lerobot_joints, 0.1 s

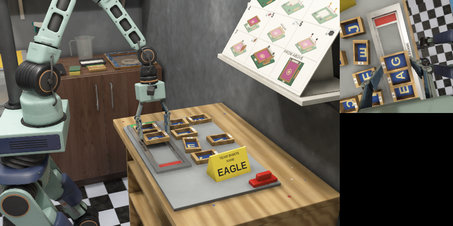R joints -45 26 -39 128 9 30 79, 409 12 60, 5 -20 -98, -98 -21 -1, 89. Torso joints 378. Camera 256 -1281 723, 15 90 -41, 99 -16 0
{"j1.pos": -45.1, "j2.pos": 26.1, "j3.pos": -39.4, "j4.pos": 128.2, "j5.pos": 8.8, "j6.pos": 29.9, "j7.pos": 79.5, "grip.pos": 64, "t1.pos": 378.2}

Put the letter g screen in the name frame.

{"j1.pos": -44.4, "j2.pos": 27.2, "j3.pos": -38.5, "j4.pos": 128.3, "j5.pos": 9.8, "j6.pos": 28.9, "j7.pos": 79.3, "grip.pos": 61, "t1.pos": 378.1}
